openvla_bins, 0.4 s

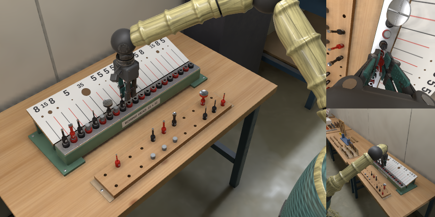R -132 -58 1342, -1 71 70, -70 -51 51, 13. Base. Camera 1043, 0 -71 -70

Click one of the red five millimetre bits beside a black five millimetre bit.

128 132 132 128 128 128 1 128 128 128
